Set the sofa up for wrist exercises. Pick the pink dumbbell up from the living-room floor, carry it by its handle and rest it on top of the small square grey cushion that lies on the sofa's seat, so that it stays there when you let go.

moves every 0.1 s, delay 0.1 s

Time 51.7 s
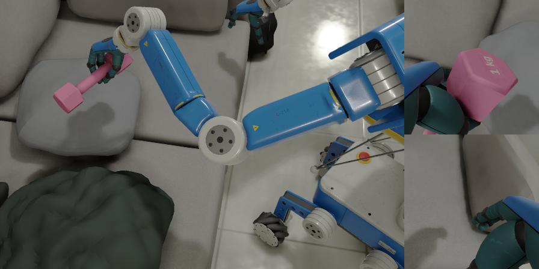C552 R528739540501600500427500568096t515488623i521606624m504606625e617665562 L434712462479593471584501446000t515455620i521447623m504445624e508689396

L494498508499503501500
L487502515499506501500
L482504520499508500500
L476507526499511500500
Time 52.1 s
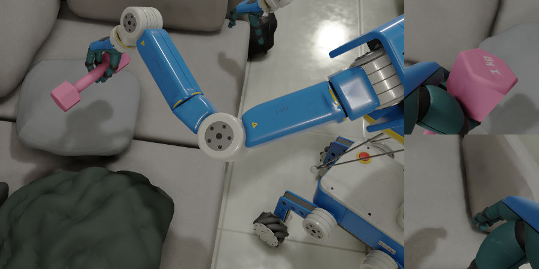C552 R528739540501600500427500568096t515488623i521606624m504606625e617665562 L432713464479593471583501444000t515455621i521447623m504445624e508689399

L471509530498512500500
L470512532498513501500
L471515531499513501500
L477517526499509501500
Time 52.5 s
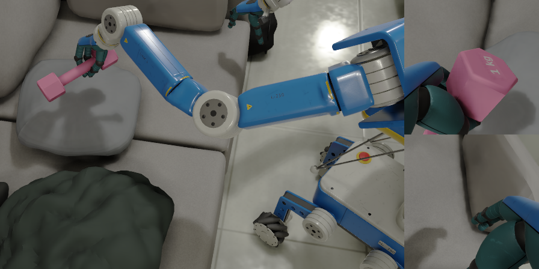C552 R528739540501600500427500568096t515488623i521606624m504606625e617665562 L420719476476593472573498431000t515455621i521447623m504445624e506685413

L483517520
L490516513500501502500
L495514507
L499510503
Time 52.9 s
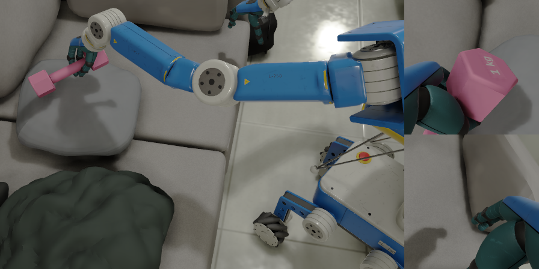C552 R528739540501600500427500568096t515488623i521606624m504606625e617665562 L411728484475593474567497426000t515455620i521447623m504445624e506680429

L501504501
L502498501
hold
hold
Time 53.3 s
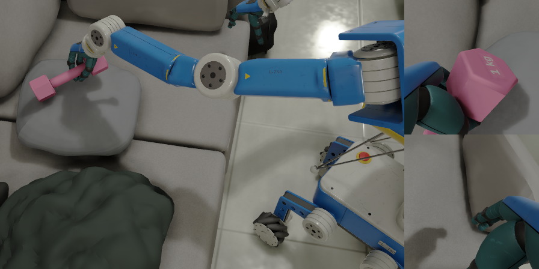C552 R528739540501600500427500568096t515488623i521606624m504606625e617665562 L410733485474593474567498426000t515455620i521447623m504445624e507680432

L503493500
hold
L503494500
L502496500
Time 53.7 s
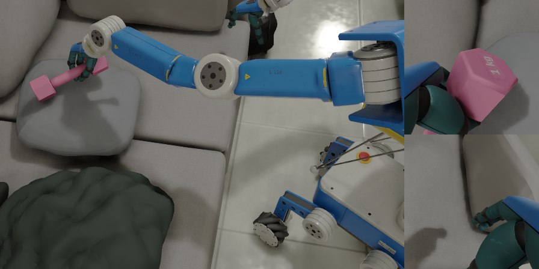C552 R528739540501600500427500568096t515488623i521606624m504606625e617665562 L411733485474593474567498426000t515455620i521447623m504445624e507680432

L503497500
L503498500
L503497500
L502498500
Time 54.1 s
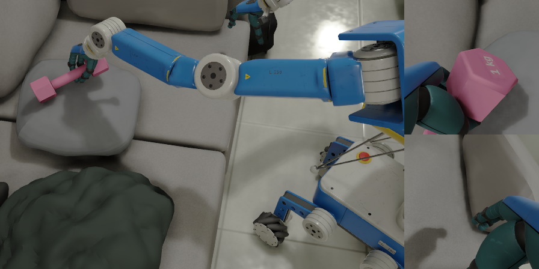C552 R528739540501600500427500568096t515488623i521606624m504606625e617665562 L411735485474593474567498426000t515455620i521447623m504445624e507680432

L502497501
L503498501t503482492m501508496
L503498500
L503499500
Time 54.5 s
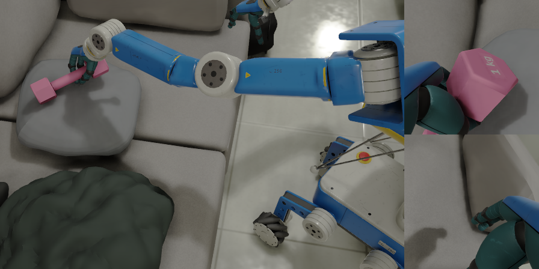C552 R528739540501600500427500568096t515488623i521606624m504606625e617665562 L410736485474593474567498426000t515454621i521447623m505446624e507680434

L503499500m499506497
L503499500
L503499500
L503500500t504482491i498514494m500507496
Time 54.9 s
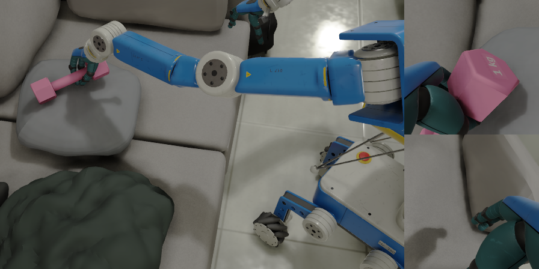C552 R528739540500600500427500568096t515488623i521606624m504606625e617665562 L410738485474593474567498426000t514454621i521447623m504446624e508680434

L503500500
L502501499
L503495499500500501500t505483492m500505498
hold
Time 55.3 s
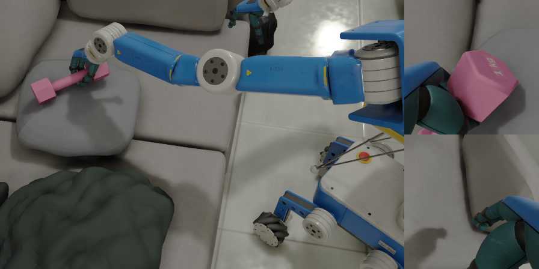C552 R528739540500600500427500568096t515488623i521606624m504606625e617665562 L410739485473593474567499426000t513454621i517446624m504447623e508680436

hold
hold
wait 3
L501497498501499499500t504488495i503512495m501502499
Lt503506501i503497500m500491501
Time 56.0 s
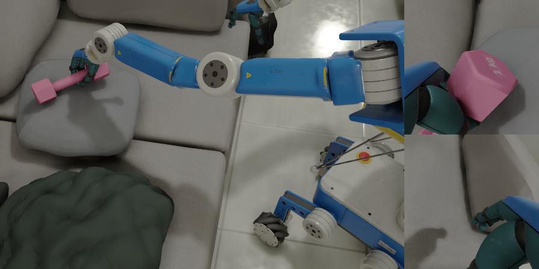C552 R528739540500600500427500568096t515488623i521606624m504606625e617665562 L411739485473593474567499425000t513454621i517446624m504446623e508681434

Lt502524504i501483502m500481502
Lt501527504i501477502m500478502
L503498500t500525502i501476501m500481501
Lt500512500i502478501
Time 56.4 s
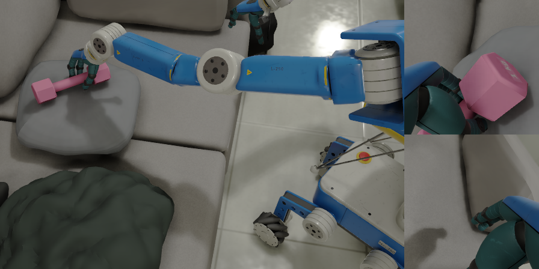C552 R528739540500600500427500568096t515488623i521606624m504606625e617665562 L410739485474593474567498426023t515472624i520438624m504430625e508680436

Li501483500m500497500
Li501486500m500501500
Li501487500
hold
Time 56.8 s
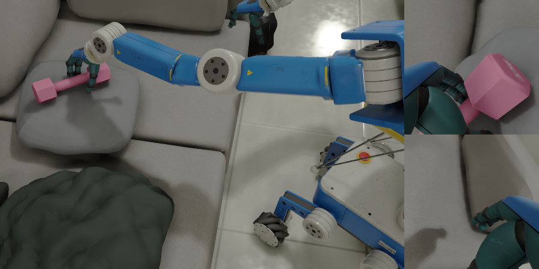C552 R528739539500600500427500568096t515488623i521606624m504606625e617665562 L410738485474593474567499426047t515484624i521423624m504421625e508680435

hold
Li501492501
hold
Li501494501
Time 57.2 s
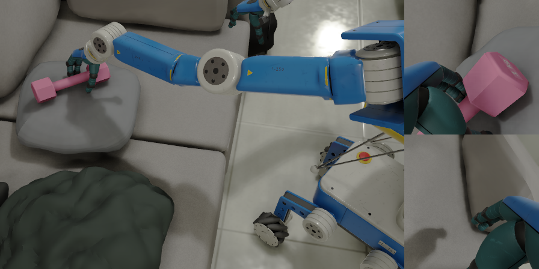C552 R528739539500600500427500568096t515488623i521606624m504606625e617665562 L410738485473593475567499426048t515484624i521420624m504422625e508680435

hold
Li501495501m500501500
hold
L502498500t500513500i501481499m500487500
L502493499t500514500i501477498m500484500
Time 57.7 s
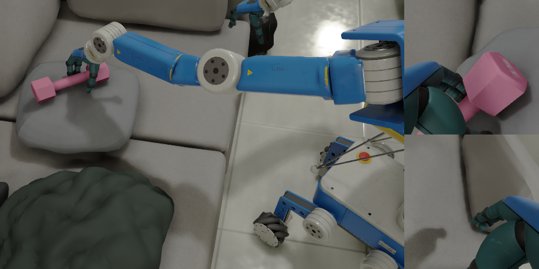C552 R528739539500600500427500568096t515488623i521606624m504606625e617665562 L410738485473593475567499426048t515484624i521420626m504422625e508680435

L502485499i501476497
L501476498t500506500i500494499m500495500
L501465497i499507501
L503456496i499510502m500501500
